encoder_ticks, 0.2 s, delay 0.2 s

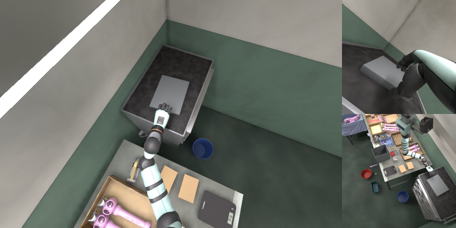R joints -25 -3 105 41 -26 -8, 527 54 1031, 58 -14 -81, 78 -18 59, 61, tips 15 9 125, 24 84 126, 5 85 125, -14 85 121, -36 87 109. Torso joints 439. Base. Camera 256 0 1698, 36 0 -93, 0 -100 0
1767,2013,3239,2513,1757,1958,61,15,9,125,24,84,126,5,85,125,-14,85,121,-36,87,109,439,0,0,2048

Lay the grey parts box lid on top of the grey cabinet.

1726,2065,3401,2714,1534,1722,74,15,1,125,25,92,125,5,92,125,-15,92,121,-38,92,108,439,0,0,2048
